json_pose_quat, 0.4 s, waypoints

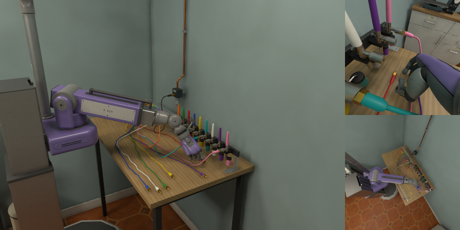R 569 -371 33, 43 11 -89, -7 -99 -16, 1, tips 18 33 104, 19 62 104, 6 36 86, -8 31 78, -18 32 70. Base. Camera -190 -1332 742, 49 79 -36, 85 -53 0
{"arm": {"position": [0.569, -0.371, 0.033], "rotation": [0.069, -0.972, 0.049, -0.219], "gripper": 0.001, "thumb": [0.018, 0.033, 0.104], "index": [0.019, 0.062, 0.104], "middle": [0.006, 0.036, 0.086], "ring": [-0.008, 0.031, 0.078], "little": [-0.018, 0.032, 0.070]}, "base": [0.000, 0.000, 0.000]}

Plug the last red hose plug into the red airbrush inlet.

{"arm": {"position": [0.602, -0.373, 0.022], "rotation": [0.072, -0.973, 0.037, -0.218], "index": [0.018, 0.062, 0.104], "little": [-0.018, 0.032, 0.071]}}
